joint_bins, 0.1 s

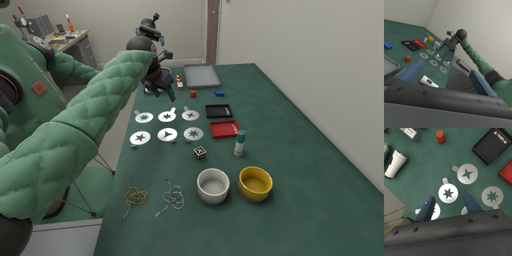R joints 97 65 -84 128 -87 76 19, 647 -230 106, 28 29 -92, 72 -70 0, 63. L joints 39 25 -5 120 -71 79 -3, 645 135 225, -2 -100 -9, -93 -1 38, 110. Torso joints 515. Camera 589 -881 471, 19 75 -63, 97 -26 -1

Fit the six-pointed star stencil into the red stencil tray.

125 125 127 127 124 126 130 147 128 128 128 128 128 128 128 255 128
